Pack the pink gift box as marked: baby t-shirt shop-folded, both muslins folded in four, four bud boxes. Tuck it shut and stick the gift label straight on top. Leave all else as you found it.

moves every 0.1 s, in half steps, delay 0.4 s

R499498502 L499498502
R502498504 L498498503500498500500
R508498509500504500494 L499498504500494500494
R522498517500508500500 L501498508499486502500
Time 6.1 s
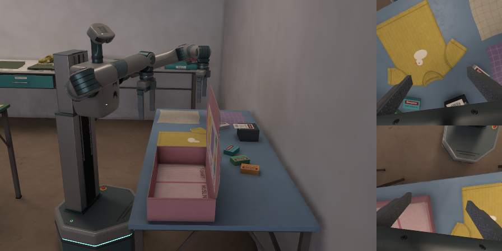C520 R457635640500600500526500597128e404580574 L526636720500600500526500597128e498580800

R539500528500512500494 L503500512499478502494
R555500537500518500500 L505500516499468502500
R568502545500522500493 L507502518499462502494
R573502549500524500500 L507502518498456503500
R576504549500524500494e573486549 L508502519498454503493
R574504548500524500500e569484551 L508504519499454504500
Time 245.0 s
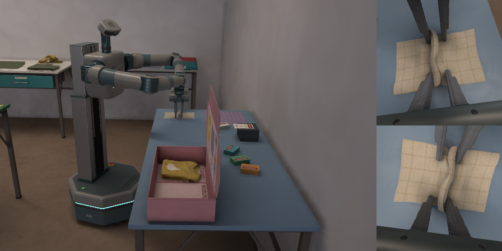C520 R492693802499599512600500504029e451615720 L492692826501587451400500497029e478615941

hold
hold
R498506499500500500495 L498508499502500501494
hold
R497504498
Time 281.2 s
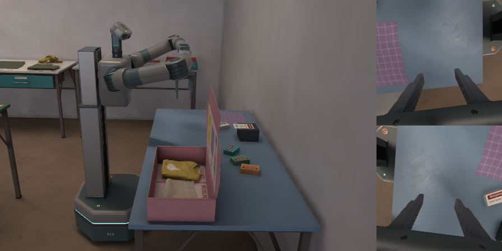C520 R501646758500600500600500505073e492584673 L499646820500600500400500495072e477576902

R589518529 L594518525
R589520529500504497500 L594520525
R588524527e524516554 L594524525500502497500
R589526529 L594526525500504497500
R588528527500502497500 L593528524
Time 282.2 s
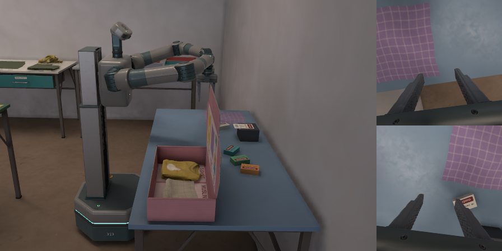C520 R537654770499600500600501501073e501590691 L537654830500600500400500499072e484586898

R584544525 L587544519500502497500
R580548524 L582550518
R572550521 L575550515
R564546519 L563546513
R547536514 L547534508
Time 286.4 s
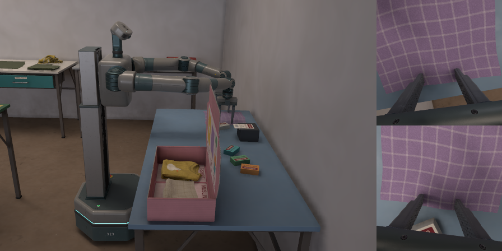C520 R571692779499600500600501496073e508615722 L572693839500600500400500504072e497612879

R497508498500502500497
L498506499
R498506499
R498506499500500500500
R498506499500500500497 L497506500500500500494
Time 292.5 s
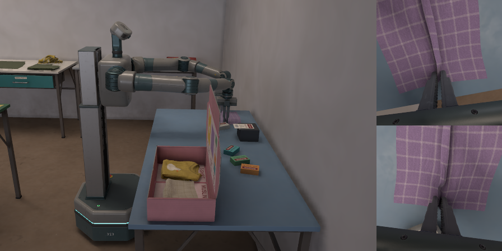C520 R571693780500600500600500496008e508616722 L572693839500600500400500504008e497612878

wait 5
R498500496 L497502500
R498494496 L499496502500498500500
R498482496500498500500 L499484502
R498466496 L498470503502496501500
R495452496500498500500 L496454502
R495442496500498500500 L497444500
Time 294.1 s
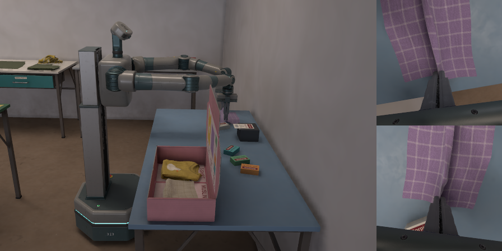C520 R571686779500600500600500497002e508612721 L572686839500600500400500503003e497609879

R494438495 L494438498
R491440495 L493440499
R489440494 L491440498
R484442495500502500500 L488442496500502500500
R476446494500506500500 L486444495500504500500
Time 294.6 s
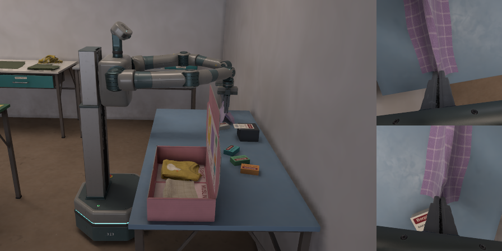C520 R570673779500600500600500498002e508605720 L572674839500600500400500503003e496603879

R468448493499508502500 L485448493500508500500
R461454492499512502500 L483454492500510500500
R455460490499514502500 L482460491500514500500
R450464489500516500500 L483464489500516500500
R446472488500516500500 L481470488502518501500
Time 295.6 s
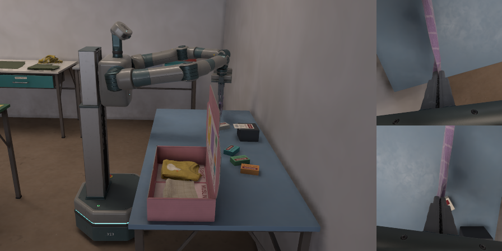C520 R559654777500600500599500486002e506593710 L567655836500600500401500514003e494592880

R439496491500526500500 L488494476500526500500
R439496491500526500500 L490496474500526500500
R438496492500526500500 L490496474498526499500
R438496495500526500500 L491496473498528499500
R438496495500528500500 L492496471500528497500
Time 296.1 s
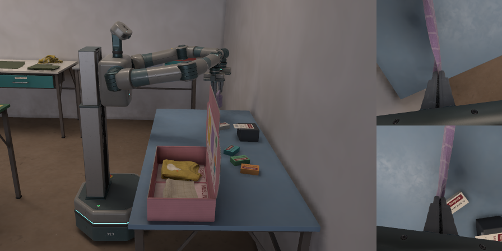C520 R547652775501600500595499470002e504591702 L565653832500600500404500530003e494591880

R440498496498530499500e492486484 L492496468500530497500
R438498498498530499500 L491498465500530497500
R438498498497530500500 L490496464500530497500
R438496498497530500500 L490498464498530499500
R437498499500530500500 L489496461498530499500
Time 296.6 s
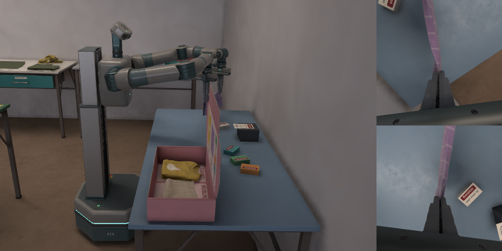C520 R535652774502600500588499452002e502589695 L563652827501600499412501548003e494591879

R439498501500532500500 L489498459498532499500
R438498502498532499500 L489498456500532497500
R439498503497532500500 L488498453500532497500e508500473
R441498505496532499500 L487498452497532498500e508498473
R442500506498534499500 L485500451497534498500
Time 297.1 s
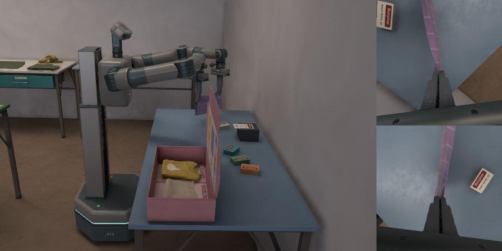C520 R522652774502600499575497434002e500586692 L561652819502600498424502565003e495591876

R445502506497534498500 L484500449497534498500
R447502507497534498500 L485502448497534498500
R449502506496534499500 L484502445497534498500
R451504508496534499500 L483504447494534498500
R454506507496534499500 L483504444494534498500
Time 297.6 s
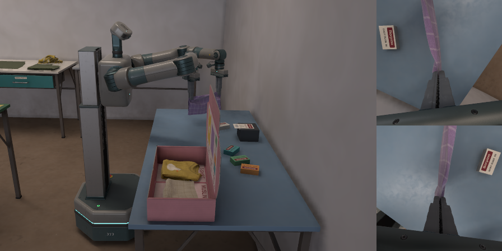C520 R511652775503600496558495418002e499583693 L559652810503600497442504581003e497591872

R455506508496532499500e500482526 L480506444494534498500
R457506510494534498500 L480506444494532498500
R460506509494534498500 L479508443494532498500
R463508509493532499500 L479506443494532498500
R468506508494530501500 L480506447494530498500
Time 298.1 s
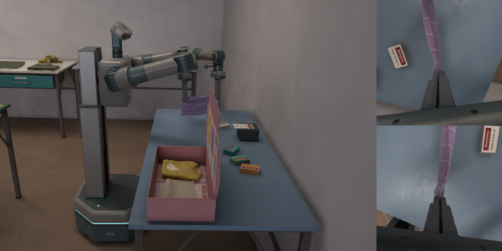C520 R501653776503600493536492407002e499579696 L556653798503600493463508593003e498592867

R474506508494526501500 L483506454494526498500
R481504505497520500500 L485506463496520499500
R485502503497514500500 L488504476496514499500
L493500487
R494500501
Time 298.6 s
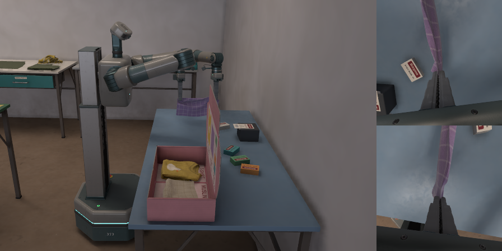C520 R494655778502599488514488402002e499575702 L553655787502599488485512598003e500594862

L498496499500502500500
L497498500
hold
hold
hold
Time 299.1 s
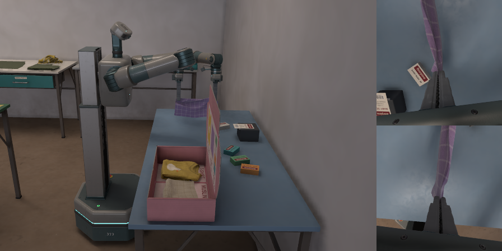C520 R492655778500599486506486401002e500575705 L551656783501599486493514599003e500596861

hold
L499498502
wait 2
R497498498 L497498498
R495498494498500499500 L495498494498500499500
R491498485 L491498485
R486498479496500499500 L486498479496500499500
R482500471493500499500 L482498471493500499500
R480500467493500499500 L481500465493500499500
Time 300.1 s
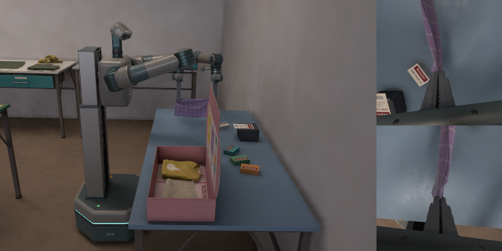C520 R492655778500599486506486401002e500575705 L551656783501599486494514599003e500596860

R478502463493500499500 L480502464493500499500
R478504463490500500500 L479504461490500500500
R477506462490500500500 L477506462490500500500
R477508464488500499500 L478508463488500499500
R476510466488500499500 L477510464488500499500
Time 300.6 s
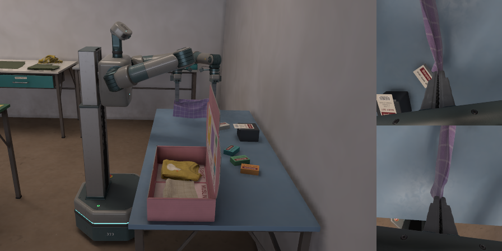C520 R489656773501598483506483402002e499574703 L549656778501599483494517598003e500597860

R477512467486502499500 L476512466486500499500
R478518470484500501500 L478514470484500498500
R478522476483500499500 L478520476483500499500
R481528485480500500500 L483526487480500500500
R485530496478500498500 L485530496480500500500
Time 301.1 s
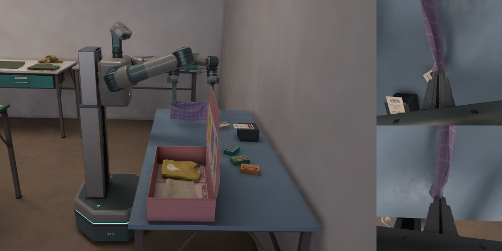C520 R485658766502597476506476403002e498573701 L544658770502597476494524597003e501599859

R491532508481500498500 L491532505480500500500
R495532514483500499500 L496530515481500498500
R497530518486500499500 L498530519484500498500
R498530519486500499500 L500528520486500499500
R498528522487500497500 L498528522486500499500
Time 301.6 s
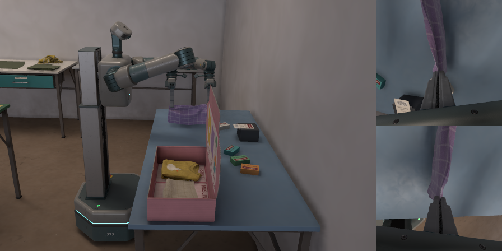C520 R481663762502593463506463407002e500574707 L541663766502593464494536593003e500606865

R497528523488500499500 L497528523488500499500
R496526525488500499500 L496528525488500499500e485532539
R496524528490500500500 L495524526488500499500
R496524528490500500500 L496524528490500500500
R495524529490500500500 L498524529490500500500
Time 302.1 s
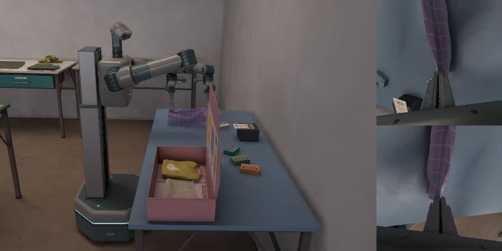C520 R481670766503588453506453412002e502578721 L541670770503588453494547588003e498615874

R496522528491500498500 L496522528490500500500
R496522528491500498500 L496520528490500500500
R495522529491500498500 L495520529491500498500
R495522529490500500500 L497522530491500498500
R495522529491500498500 L497522530491500498500
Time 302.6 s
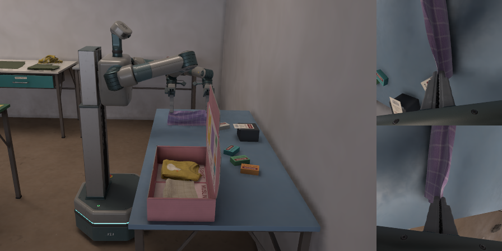C520 R481675772503584447505446416002e504582733 L540675775503585447494553584003e494621883

R496522528491500498500 L496524528490500500500
R496522528491500498500 L496522528490500500500
R496522528491500498500 L496522528490500500500
R497522530491500498500 L498520529491500498500
R497522530491500498500 L497520530491500498500
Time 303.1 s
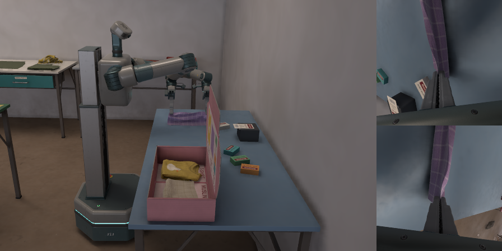C520 R480680778504581441505441420002e503587745 L540680782504581441495559581003e490627891

R497520530490500500500 L497520530491500498500
R497518530492500501500 L497520530491500498500
R497518530493500499500 L497516530490500500500
R497516530493500499500 L497516530490500500500
R495514529491498498500 L497514530493500499500
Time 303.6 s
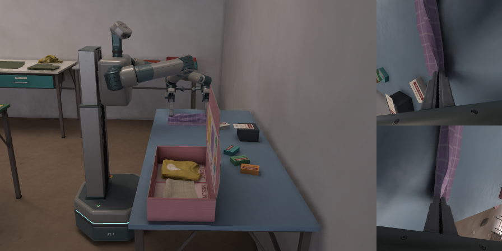C520 R480685784504576435504435424002e501592756 L540685788504576436495564576003e485633898

R495512526 L495512526493500499500
R497508520496500499500 L497508520
R497506513497500500500 L497504513
hold
hold
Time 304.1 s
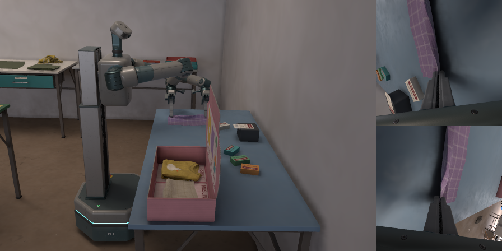C520 R479688791505572431504431428002e498598765 L539689795504572431495569572003e479638904

hold
hold
hold
L498498499
hold
L498498496
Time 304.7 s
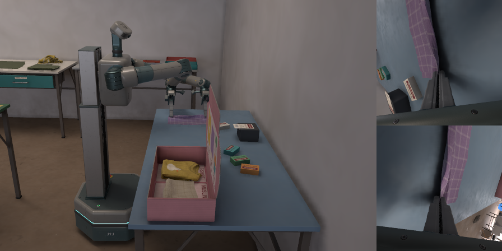C520 R479690793505571429505429429002e497600770 L539690797504571430495570571003e477640906

hold
L498498496498500499500
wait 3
R497496500500500500510 L497496500500500500510
R498494503500500500517 L498494503500500500517
R497492510 L497492510
R497492520 L497492520
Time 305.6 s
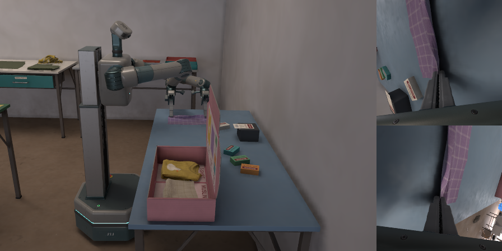C520 R479690793505571429505429429002e497600770 L539690797505570429496571570003e477640906

R497494530501500498500 L497494530
R496496538 L496496538503500500500
R497494540503500500500 L497494540504500501500
R495492539507500501504 L497490540507500501504
R497484530514500501500 L497482533514500501500
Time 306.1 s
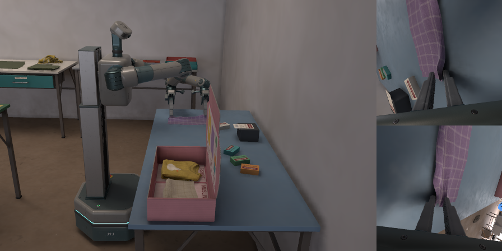C520 R479689795504571429505429429019e496600771 L539689798505570429496571570020e476640907

R497476520520500500507 L496474522522500502503
R499466512526500500500 L496466512526500502500
R498462506527500501510 L498462506526500502503
R498458506527500501500 L498458506526500502500
R498458506526500502506 L498458506527500501506
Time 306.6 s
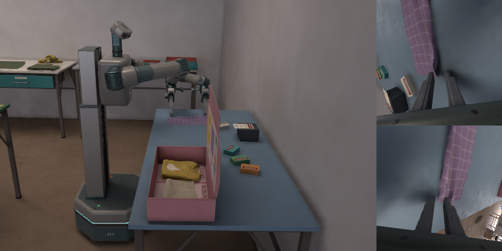C520 R479688803504573432505432427019e494600775 L539688807505573432495568573024e474638911

R498458503527500501500 L498458503529500502500
R498460499529500502505 L498460499530500500505
R496462492529500502500 L499460492530500500500
R498464486529500502505 L498464486530500500505
R499468479529500502500 L499466479529500502500
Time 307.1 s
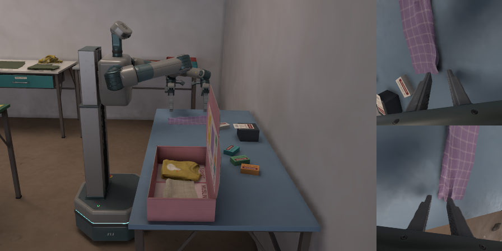C520 R479680805504584446505446416035e497591766 L538680809503584446494554584035e479627908

R498470476528500504503 L498468476529500502503
R500474474524500501500 L500472474524500501500
R498476476522500502500 L500476477522500502500e529460446
R498482480514500501500e510504445 L499482482514500501500e522468456
R497488488509500502500 L498486486510500500500
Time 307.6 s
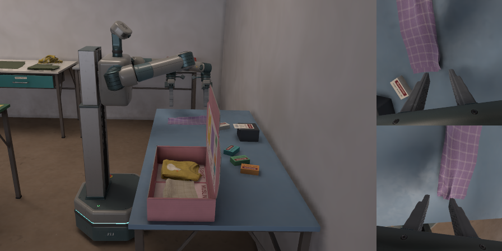C520 R479673804503593465506465407045e501585750 L538673808503593464494536593045e486616900

R499494492504500501500
L498496496503500500500
hold
hold
hold
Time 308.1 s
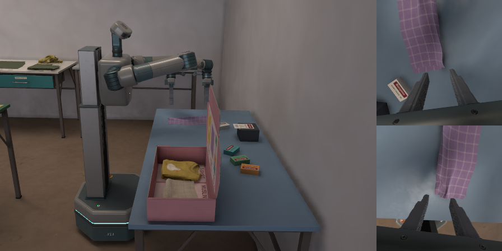C520 R479669800502598478506478403048e503583737 L539669804501597478493522597048e492608890

hold
hold
R500500497
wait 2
R498498493500498500503 L497496500502498501503
R498496486503492500505 L496496502502492501505
R501492473503484500500 L495492506503484502500
R502490461506476499503 L491492511504476505503
R506492449506468499500 L487492513505470509500
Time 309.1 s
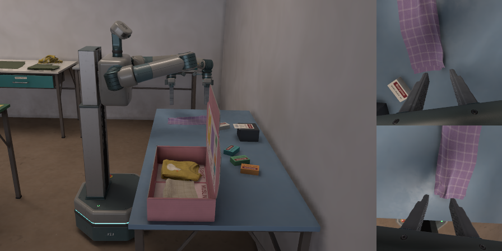C520 R479669799502598479506479402049e504584735 L539668803502598479493521598048e492607889

R511496443508462499503 L483494515506464512503
R515498441508458499500 L481496515505462514500
R520500442508458499500 L476498514502460514500
R523500444506458499500 L472500514501460516500
R526500447506458499505 L469500514501460516505
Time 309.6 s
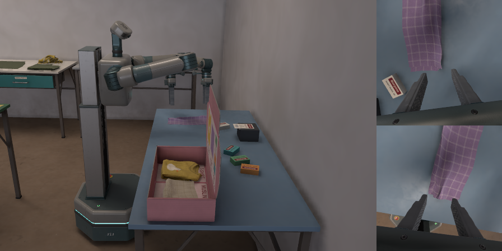C520 R480667793505598482521482404059e504583728 L537667805501598481479518596059e492606890

R528500451506456499500 L467500510498460516500
R528502454507456501503 L465502509498460516503
R530502458507456501500 L465502506496460515500
R532502462507458501503 L463502502496460515503
R533504465506458502500 L462502501493460515500
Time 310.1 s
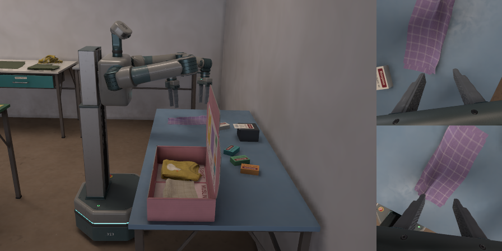C520 R485668782510599490549487414064e504585711 L533667808496598482451514586064e491605892

R533506470506458502500 L461504498493460515500
R532506475506458502500e483520437 L461506495492460514500
R534506479507458501505 L461506492492460514505
R535508481506458502500 L462506491490460513500
R534508486506460502500 L461508488487460513500e480512530
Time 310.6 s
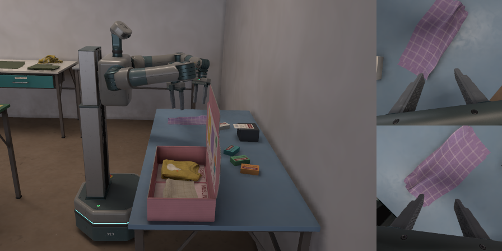C520 R492668773511599499573491432070e502590694 L526668809491597477427510568070e488607897

R533510490506460502500 L464510485487460513500
R531512493506458502506 L463512482486460512506
R531514496506458502500 L464512477487460510500
R530516500503458502505 L464514475488460509505
R528516506503458502500 L466516471487458507500
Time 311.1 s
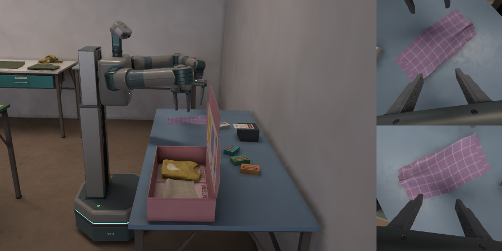C520 R499670769508600506590495456075e499594682 L518670808490594467410506543075e484610903

R526518512503460502506 L469520471488458506506
R522522514503462502500 L473522469488462506500
R518522516503466502503 L479522471492466504504
R512522514502474501500 L485520473493474502500
R506518512502482501500 L490516480496482502500
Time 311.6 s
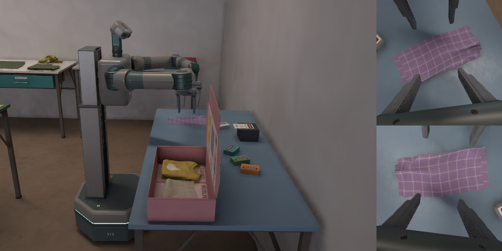C520 R506674769503599511599498485092e498600678 L511673803495590457401502515092e480613909

R503510510 L494510488
hold
R499500502 L497500498
hold
hold
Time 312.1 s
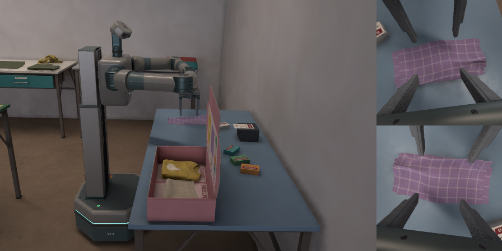C520 R509678772499599513600500505095e499604680 L508678798503588452400500494096e478617910

R498502499 L498502499
R498508499 L498506499
R500520497 L500516497
R501530498e502514504 L501526496
R501540498 L501536496
R501544498 L501542496
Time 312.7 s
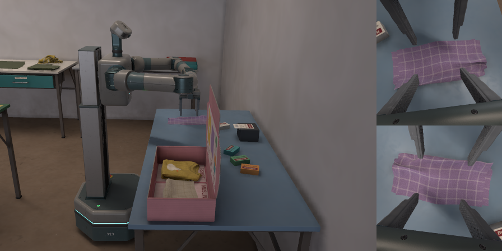C520 R509679773499599513600500506095e499605680 L508679797503588452400500493096e479617910

R498544499 L501542498e502520494
R498540499 L498540499
R498532499 L498530499
R498520499 L497520500
R497510500 L497510500
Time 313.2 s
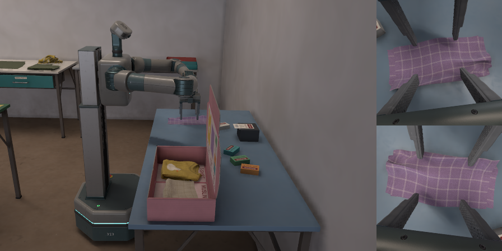C520 R510686773499599513600500506095e499608680 L508685797503588452400500494096e479621909

R497504500
hold
hold
hold
L498498499
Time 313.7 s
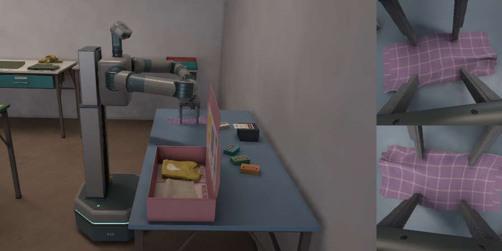C520 R510692773499599513600500506095e499612681 L508690797503588452400500494096e479624909

hold
hold
R499498502
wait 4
R498502499 L498502499
R498504499 L498506499
R498506499 L498508499
R498508499 L497510500
R498508499 L497510500
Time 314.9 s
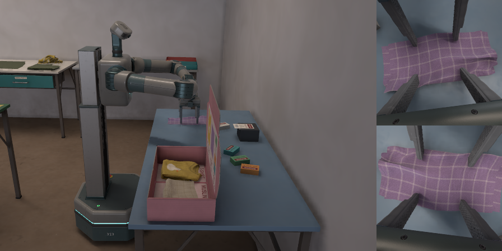C520 R510692773499599513600500506095e500612681 L508691797503588452400500493096e479624909

R498510499 L497510500
hold
R498508499 L497508500
hold
R498506499500500500496 L497506500502500501494
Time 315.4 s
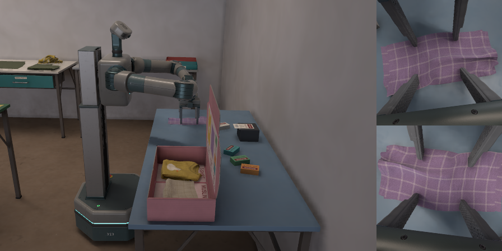C520 R510693773499599513600500506095e500613681 L508692797503588452400500494096e479625909

hold
R498506499500500500495
hold
R497504500500500500496 L497508500500500500497
L497506500
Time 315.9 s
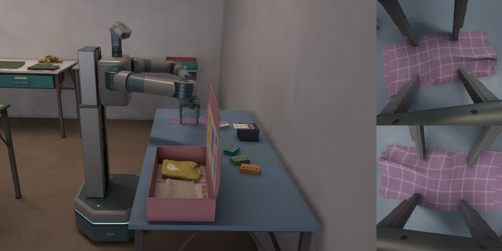C520 R510693773499599513600500506092e500613681 L508692797503587452400500493091e479625909

R497506500500500500496 L497506500502500501494
L497506500502500501500
R498506499500500500495 L498506499502500501497
hold
R498506499500500500496 L497506500500500500495
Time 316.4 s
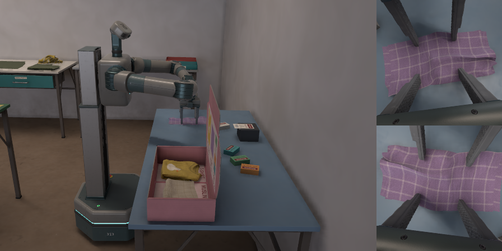C520 R510693773499599513600500506083e500613681 L508692797503587451400500494083e478625909

L497508500
R498506499500500500495 L497506500502500501495
L497508500502500501500
R498506499500500500496 L497506500502500501496
hold
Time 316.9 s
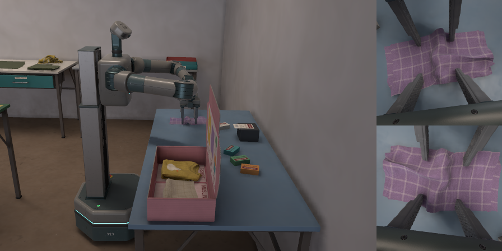C520 R510693773499599513600500506075e500613681 L509692797504587451400500494075e479625909

R497506498500500500496 L497508500502500501496
hold
R498506499500500500495 L497506500502500501495
hold
R498506499500500500496 L497506500502500501496
